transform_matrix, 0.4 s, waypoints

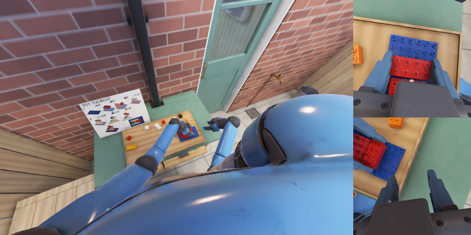R 410 -396 123, 50 29 -82, 50 -87 0, 50. L 439 -281 67, -3 -59 -81, -100 5 0, 62. Base. Camera 96 -26 897, 50 -20 -84, -37 -93 0
right matrix: 0.711 0.499 0.496 0.410 0.409 -0.866 0.287 -0.396 0.573 -0.001 -0.820 0.123; gripper: 0.050
left matrix: -0.039 -0.999 -0.034 0.439 -0.808 0.052 -0.587 -0.281 0.588 0.004 -0.809 0.067; gripper: 0.062
base: 0.000 0.000 0.000

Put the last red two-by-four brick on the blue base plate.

right matrix: 0.711 0.499 0.496 0.409 0.409 -0.866 0.287 -0.396 0.573 -0.001 -0.820 0.123
left matrix: -0.037 -0.999 -0.032 0.439 -0.809 0.049 -0.586 -0.280 0.587 0.004 -0.809 0.065; gripper: 0.053
